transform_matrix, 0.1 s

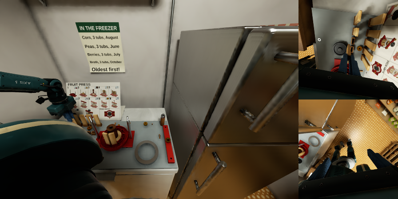R 282 -176 516, 0 0 -100, -9 -100 0, 110. L 193 647 182, 0 1 -100, 89 46 0, 8. Base. Head 34 34. Camera 103 50 585, 69 47 -55, 56 -83 0
right matrix: 0.996 -0.093 -0.002 0.282 -0.093 -0.996 0.005 -0.176 -0.003 -0.005 -1.000 0.516; gripper: 0.110
left matrix: -0.464 0.886 0.000 0.193 0.886 0.464 0.005 0.647 0.005 0.003 -1.000 0.182; gripper: 0.008
base: 0.000 0.000 0.000
head: 0.595 0.586

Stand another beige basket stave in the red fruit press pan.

left matrix: -0.244 0.970 -0.002 0.183 0.970 0.244 -0.007 0.591 -0.006 -0.004 -1.000 0.183; gripper: 0.000
head: 0.593 0.586
